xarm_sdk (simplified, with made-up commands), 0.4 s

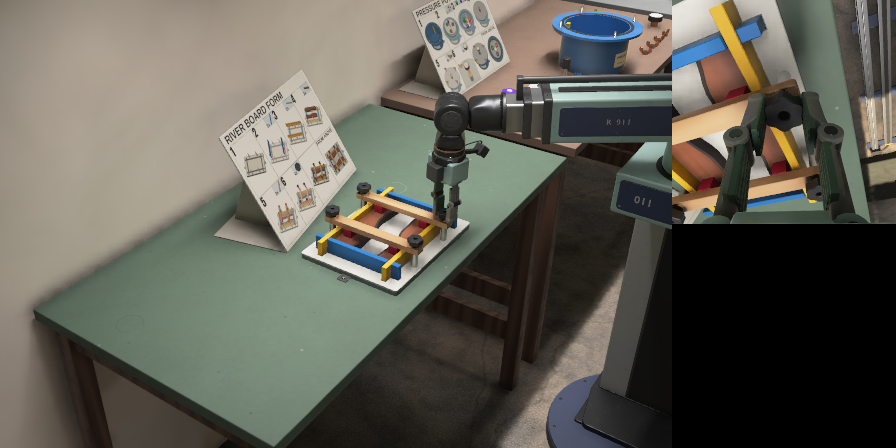R 285 -431 86, -1 0 -100, 29 96 0, 28. Base. Camera 1603 273 994, -67 -51 -54, -60 80 -1
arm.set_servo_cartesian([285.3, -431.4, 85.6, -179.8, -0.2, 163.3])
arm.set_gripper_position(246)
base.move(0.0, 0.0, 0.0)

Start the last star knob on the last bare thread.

arm.set_servo_cartesian([285.8, -432.2, 84.5, -179.8, -0.3, 105.4])
arm.set_gripper_position(0)
base.move(0.1, 0.0, 0.0)
